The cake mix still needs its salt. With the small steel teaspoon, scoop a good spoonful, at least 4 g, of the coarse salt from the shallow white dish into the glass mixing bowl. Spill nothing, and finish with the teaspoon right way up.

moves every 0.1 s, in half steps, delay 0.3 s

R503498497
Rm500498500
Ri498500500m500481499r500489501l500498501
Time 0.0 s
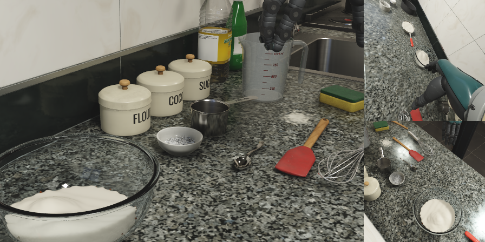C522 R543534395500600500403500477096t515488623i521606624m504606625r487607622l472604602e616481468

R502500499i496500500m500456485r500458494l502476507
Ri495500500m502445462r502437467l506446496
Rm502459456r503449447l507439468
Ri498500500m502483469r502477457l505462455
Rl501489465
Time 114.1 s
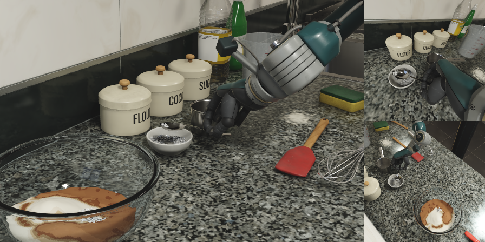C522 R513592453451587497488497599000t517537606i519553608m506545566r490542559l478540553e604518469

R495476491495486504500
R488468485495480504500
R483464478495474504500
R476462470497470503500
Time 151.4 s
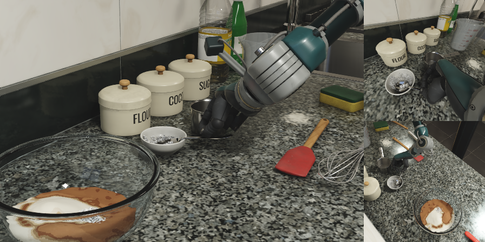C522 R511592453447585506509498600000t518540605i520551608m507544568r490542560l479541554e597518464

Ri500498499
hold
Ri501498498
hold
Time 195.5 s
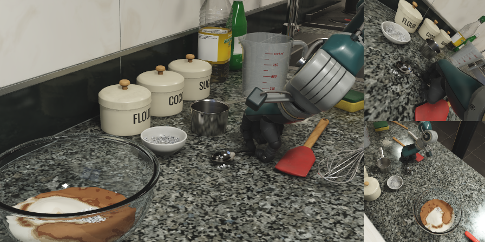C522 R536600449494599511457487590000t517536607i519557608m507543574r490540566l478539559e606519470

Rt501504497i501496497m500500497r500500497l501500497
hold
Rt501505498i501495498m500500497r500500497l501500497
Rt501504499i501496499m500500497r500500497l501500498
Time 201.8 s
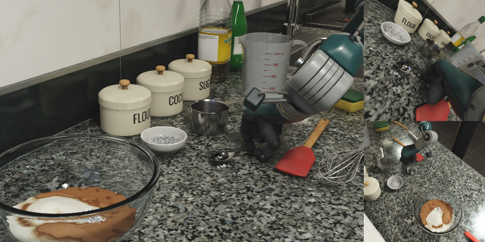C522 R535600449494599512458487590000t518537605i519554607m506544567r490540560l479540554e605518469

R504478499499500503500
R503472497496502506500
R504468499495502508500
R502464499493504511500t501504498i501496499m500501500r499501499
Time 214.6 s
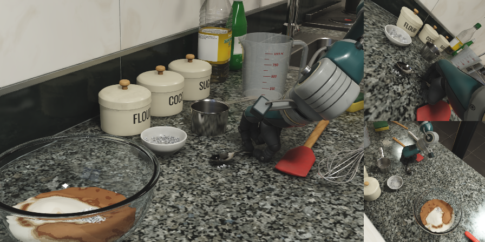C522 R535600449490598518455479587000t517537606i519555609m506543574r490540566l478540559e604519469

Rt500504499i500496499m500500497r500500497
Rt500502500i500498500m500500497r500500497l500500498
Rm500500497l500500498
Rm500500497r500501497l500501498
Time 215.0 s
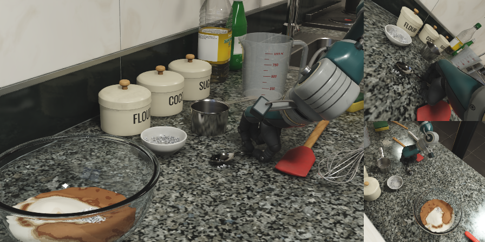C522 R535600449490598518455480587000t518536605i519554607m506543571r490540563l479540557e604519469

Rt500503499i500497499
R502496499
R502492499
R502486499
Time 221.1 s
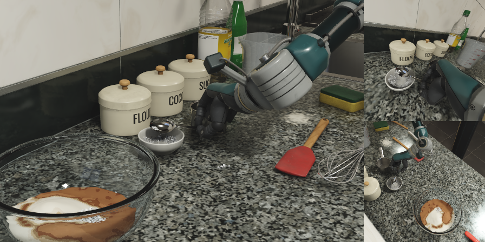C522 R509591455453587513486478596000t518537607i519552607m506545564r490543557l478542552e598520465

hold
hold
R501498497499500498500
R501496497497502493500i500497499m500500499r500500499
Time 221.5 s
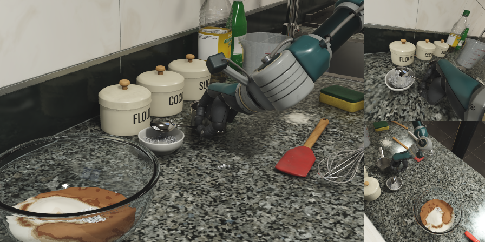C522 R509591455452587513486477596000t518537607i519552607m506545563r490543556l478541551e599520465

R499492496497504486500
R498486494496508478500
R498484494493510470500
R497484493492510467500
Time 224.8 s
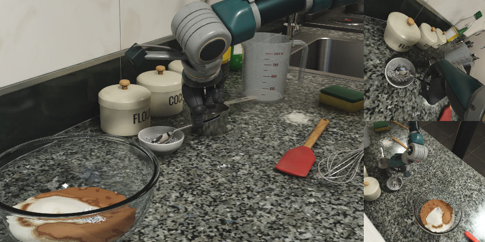C522 R509588452512599501496500600000t518537606i519553609m506545564r490542557l479541552e582518451

hold
hold
hold
hold
hold
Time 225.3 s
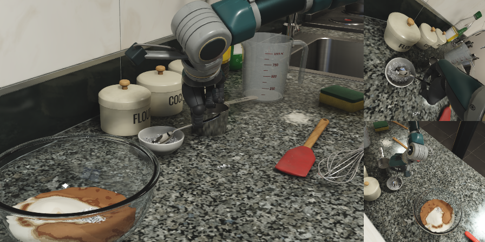C522 R509588452512599501496500600000t518537606i519553609m507545564r490542557l479541552e581517451

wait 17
Rt501504498i501497498m500500501r500500501l500500501
hold
hold
hold
hold
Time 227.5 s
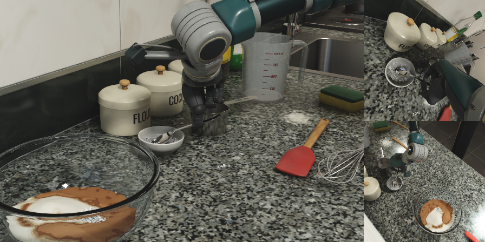C522 R509588452512599501496500600000t518537606i519553608m507545565r490542558l478541552e581517451

hold
hold
hold
hold
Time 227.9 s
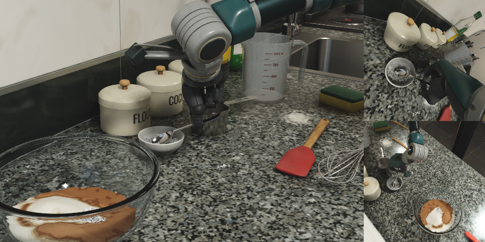C522 R509588452512599501496500600000t518537606i519553608m506545565r490542558l478541553e581518451

hold
hold
hold
hold
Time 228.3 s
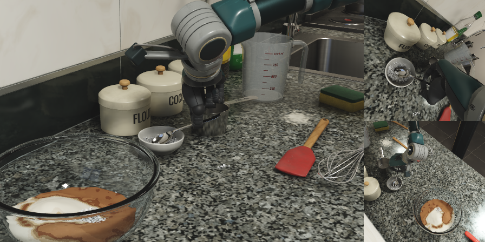C522 R509588452512599501496500600000t518537606i519553608m506545565r490542558l478541553e581518451

hold
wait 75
R504492499498498494500
R505484496496496484500
R504476494497496475500
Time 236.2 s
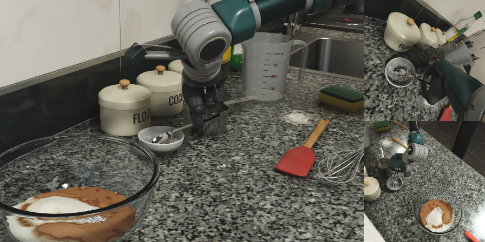C522 R509588452512599501496500600000t518537606i519553608m506545565r490542558l478541553e581518451

R504472492497496469500
R502474493498496467500t501505497m500500499r500500499l500500499
R502478495500498466500
R503484497501498470500
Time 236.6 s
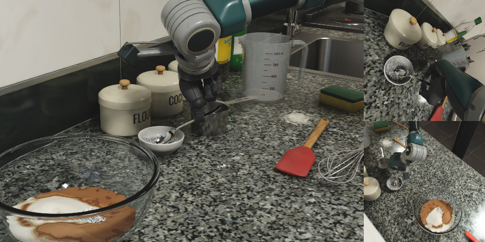C522 R510584451526597499494503600000t518537606i519553608m506545565r490542558l478541553e579517448

R501492497502498478500
R497502499
R493508498501500502500
R487508499500500511500
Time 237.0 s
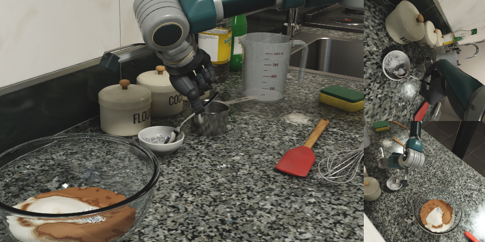C522 R511580450548588499493505600000t518537606i519553608m507545564r490542557l478541552e572517438

R482508498499500515500
R485508499499500520500
R490508502500500522500e511492519
R500510504499500526500
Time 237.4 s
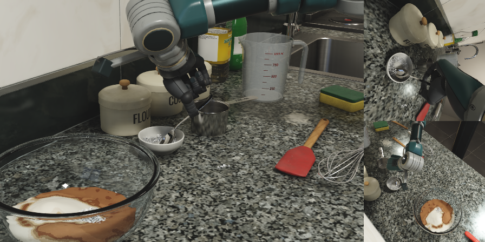C522 R508582450546589499493505600000t518537606i519553608m507545564r490542557l478541552e569519434

R507512506499500530500
R510512505497500531500
R509512501496500529500
R510512498496500529500
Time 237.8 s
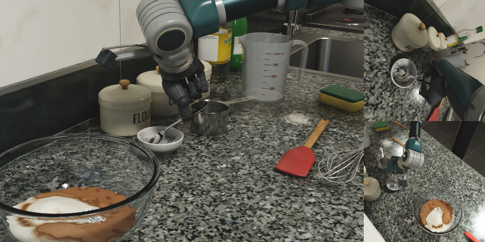C522 R505585451530595498492504600000t518537606i519553608m507545564r490542557l478541552e572517439

R510512498496500529500
R511512500496500529500
R513512500497500531500
R513512500497500533500
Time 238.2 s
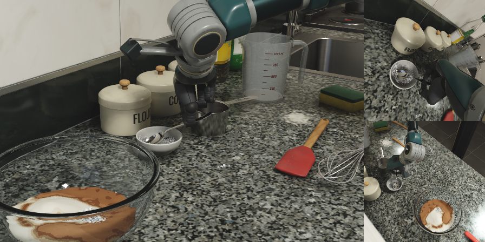C522 R505588452508600496491504599000t518537606i519553608m507545564r490542557l478541552e581517451

R515512499496500536500
R515510499496500536500
R515508499496500534500
R515504499496500536500
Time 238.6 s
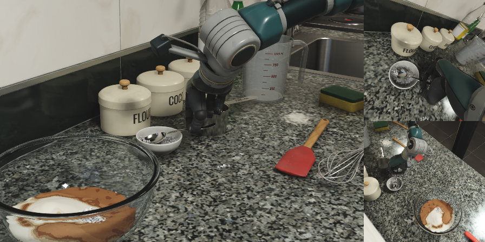C522 R506591452484598495490504599000t518537606i519553608m507545564r490542557l478541552e590518459

R515500499496500534500
R513496500497498527500
R508494499499500520500
R506496498498500511500
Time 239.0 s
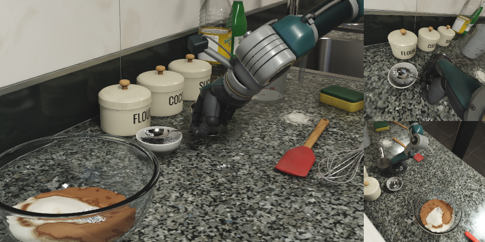C522 R508593452458590492489504599000t518537606i519553608m507545564r490542557l478541552e599519466

hold
hold
hold
hold
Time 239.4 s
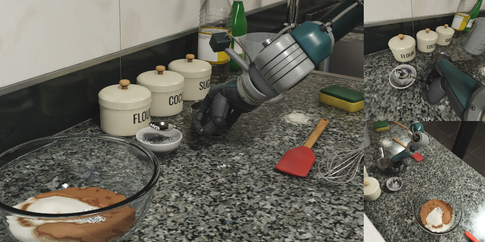C522 R509592452447584490488504599000t518537606i519553608m507545564r490542557l478541552e604519468

R502496499498498501500
R500494500494496502500
R499490498491492503500
R499484496489488504500
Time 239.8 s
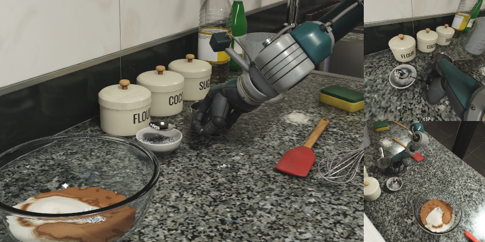C522 R509592452447584490488504599000t518537606i519553608m507545564r490542557l478541552e604519469

R495478493487482505500
R490472491487476505500
R486466484491470503500
R483464477495466504500
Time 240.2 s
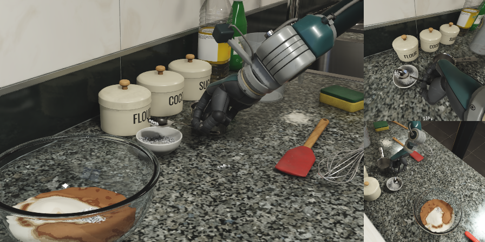C522 R508590452446582480480511597000t518537606i519553608m507545564r490542557l478541552e607518470

R479464467497464503500
R475464460500464500500
R472468453501464497500
R470470447503464497500
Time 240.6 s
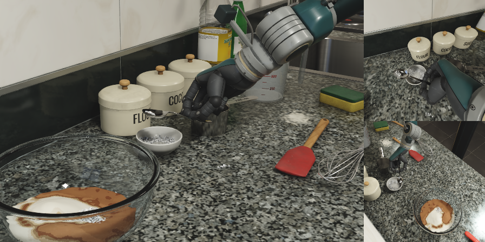C522 R504583447451579463458516589000t518537606i519553608m507545564r490542557l478541552e612516472

R468472444505464496500
R468476444507464495500
R468480444509466495500e452490475
R468482442509466495500e448488470
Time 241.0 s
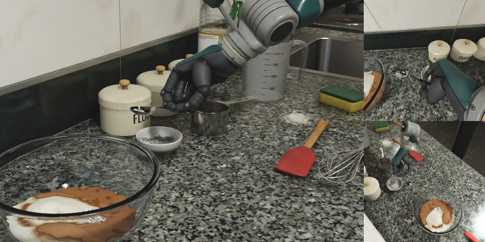C522 R497576436465580452436516575000t518537606i519553608m507545564r490542557l478541552e608516471

R467484440511466494500
R468488442514468493500
R469486445518472491500
R475488452520476490500
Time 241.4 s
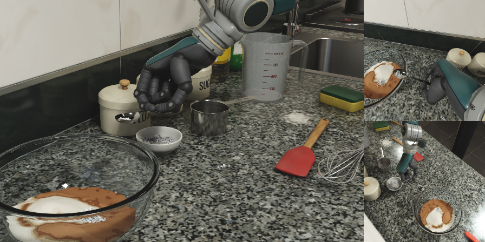C522 R490572424481585450419515556000t518537606i519553608m507545564r490542557l478541552e598515465

R480486458524480491500
R483484466529486491500
R488484473531492491500
R492486478533494490500e460474449
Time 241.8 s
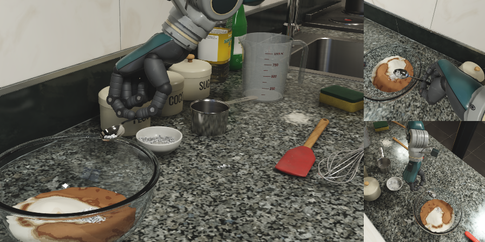C522 R484570413498592460410515540000t518537606i519553608m507545564r490542557l478541552e586513456

R493484481534496489500e457474443
R495482481536498489500
R497484480536498489500
R495484481536498489500
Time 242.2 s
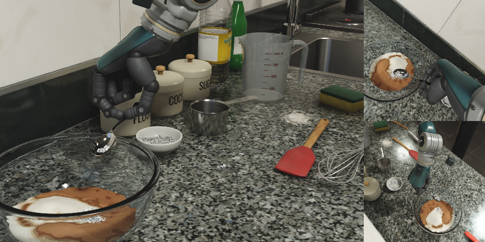C522 R481568408507598483408513538000t518537606i519553608m507545564r490542557l478541552e577509446

R497486480537500490500
R497486480535500491500
R497486482535500491500
R497488482537500490500
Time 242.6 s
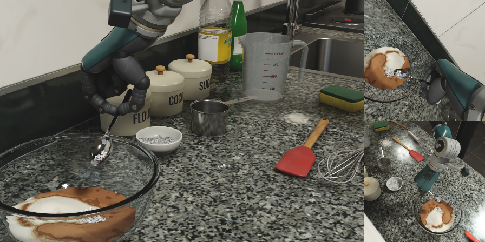C522 R480565405516598510409511540000t518537606i519553608m507545564r490542557l478541552e569505433

R499488481536500489500
R499488479534500489500
R497490482537500490500
R497490482537500490500
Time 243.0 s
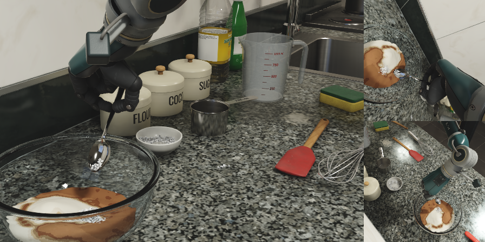C522 R479562402524591535410507542000t518537606i519553608m507545564r490542557l478541552e564503418

R497488482535500491500
R498490484533500490500
R500492487529498491500
R502492489523498493500
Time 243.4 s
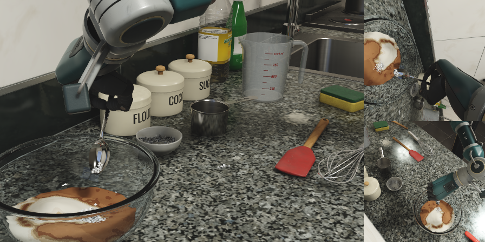C522 R478559399531576557410503544000t518537606i519553608m507545564r490542557l478541552e560506400

R504492492516500496500
R504494494510500498500
hold
R508500499
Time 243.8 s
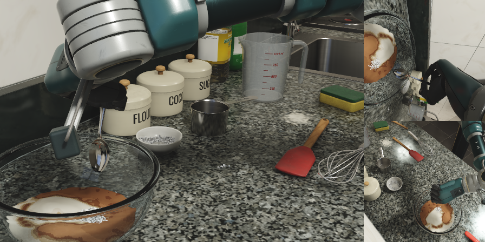C522 R477557397535561571410500544000t518537606i519553608m507545564r490542557l478541552e560513383

hold
hold
hold
hold
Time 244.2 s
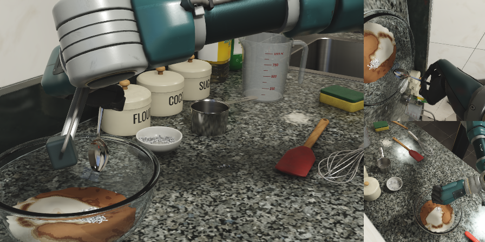C522 R477557397535559573410499544000t518537606i519553608m507545564r490542557l478541552e561517376

R507492508496502501500
R507488519491504503500
R509482535481506507500
R509476546476510509500
R508472555472514510500
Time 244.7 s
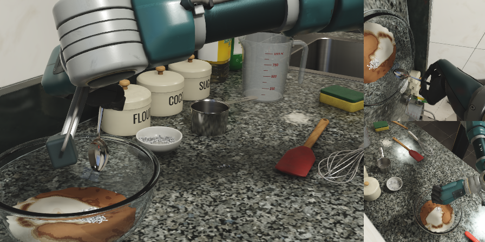C522 R477557397536560572411500545000t518537606i519553608m507545564r490542557l478541552e561516377

R508474550471514513500
R513478546473516514500
R519488544475520514500
R525498540479524512500e512486555
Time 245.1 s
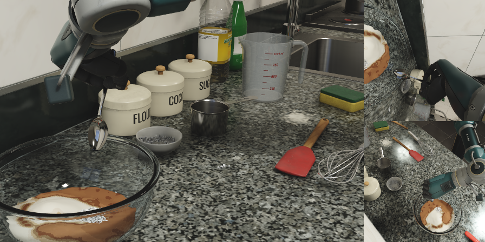C522 R477553407536573558414502551000t518537606i519553608m507545564r490542557l478541552e560507394

R531506537481526513500
R532508535483528513500
R534510534483528513500
R534510534483528513500
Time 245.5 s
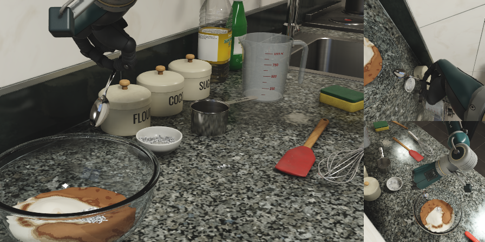C522 R480551416535586538422504562000t518537606i519553608m507545564r490542557l478541552e562502411

R534510534483528513500
R534512534485528512500
R533512532487530511500
R533516532488530509500
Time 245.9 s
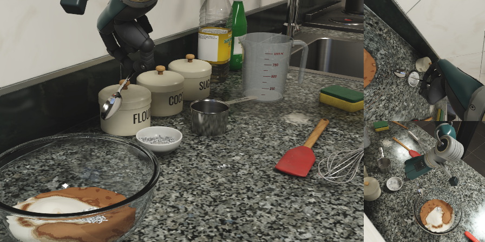C522 R486554423531593520436505577000t518537606i519553608m507545564r490542557l478541552e566501424

R535520532493532505500
R537524531497534503500e510508520
R536526527499534503500
R536526529500534500500
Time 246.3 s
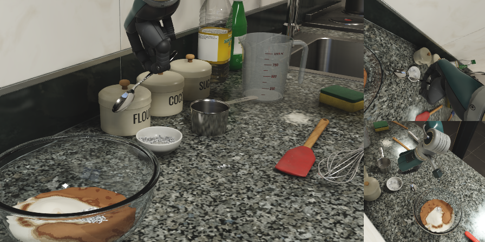C522 R493557430526597504454509588000t518537606i519553608m507545564r490542557l478541552e571503436

R536528529500534500500
R535528532500534500500
R536528529500534500500
R536528529501534497500
